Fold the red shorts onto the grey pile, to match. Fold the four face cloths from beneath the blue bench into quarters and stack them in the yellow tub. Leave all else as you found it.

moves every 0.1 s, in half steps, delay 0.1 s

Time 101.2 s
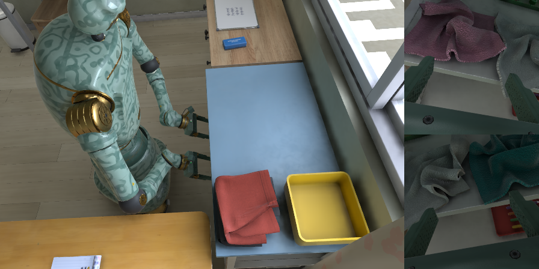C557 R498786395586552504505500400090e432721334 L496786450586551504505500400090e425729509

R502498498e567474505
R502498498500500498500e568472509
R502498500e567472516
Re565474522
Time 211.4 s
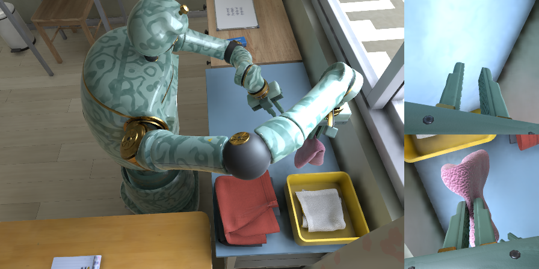C557 R575673364500600500400500497008e519617317 L562703408557582493582443506020e524689476

hold
R501498490500514500500
R503498479500528500500e496504488
R506498473500536500500e498510484
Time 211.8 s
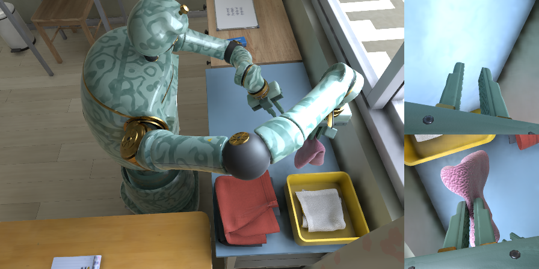C557 R575673362500600500400500503008e519617317 L562703408557582493582443506020e524689476

R506498473500536500500
R504498475500536500500
R504498475500534500500
R504498473500534500500e496506486
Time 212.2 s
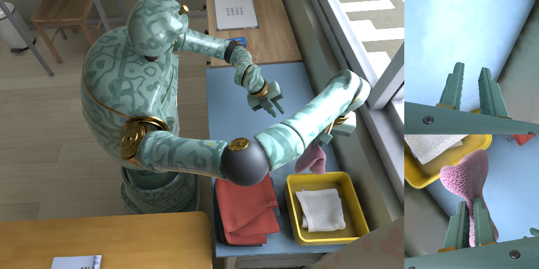C557 R576673357500600500404500528008e518618314 L562703408557582493582443506020e524689476

R506498473500536500500e498510486
R506500473500536500500
R504498475500534498500
R504498475500534498497e496506486
